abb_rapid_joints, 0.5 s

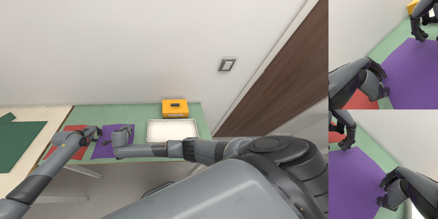R joints 29 3 -66 73 -9 -76 86, 517 85 47, -1 0 -100, 98 -20 -1, 25, tips 17 26 123, 25 67 124, 6 67 125, -13 40 66. L joints 18 49 -40 88 51 -38 1, 584 272 48, 0 0 -100, -88 48 0, 25, tips 17 -26 123, 25 -67 124, 6 -68 124, -13 -41 66. Torso joints 769. Base. Camera 121 -29 739, 59 -23 -78, -36 -93 0
T_ROB_R: MoveAbsJ [29.4,3.2,-65.8,72.7,-8.9,-76.5,86.2], vmax, fine, tool0;
T_ROB_R: g_MoveTo 24.6;
T_ROB_R: Set_thumb [16.8,26.3,123.2];
T_ROB_R: Set_index [25.4,67.5,124.5];
T_ROB_R: Set_middle [5.6,67.3,124.6];
T_ROB_R: Set_ring [-13.1,40.1,66.3];
T_ROB_L: MoveAbsJ [17.9,48.8,-39.6,88.2,50.5,-38.4,0.8], vmax, fine, tool0;
T_ROB_L: g_MoveTo 24.8;
T_ROB_L: Set_thumb [17.1,-26.2,123.1];
T_ROB_L: Set_index [25.4,-67.3,124.3];
T_ROB_L: Set_middle [5.6,-67.8,124.4];
T_ROB_L: Set_ring [-13.2,-40.7,66.5];
Set_torso [769.3];
Set_base [0.0,0.0,0.0];

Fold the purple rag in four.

T_ROB_R: MoveAbsJ [29.4,3.1,-66.0,72.0,-8.8,-75.7,86.1], vmax, fine, tool0;
T_ROB_R: g_MoveTo 24.8;
T_ROB_R: Set_thumb [17.0,26.7,123.3];
T_ROB_R: Set_index [25.2,67.4,124.5];
T_ROB_R: Set_middle [5.6,67.2,124.6];
T_ROB_R: Set_ring [-13.2,40.1,66.4];
T_ROB_L: MoveAbsJ [18.0,48.5,-39.7,87.8,50.6,-38.1,0.5], vmax, fine, tool0;
T_ROB_L: Set_thumb [17.1,-26.0,123.1];
T_ROB_L: Set_ring [-13.3,-40.6,65.9];
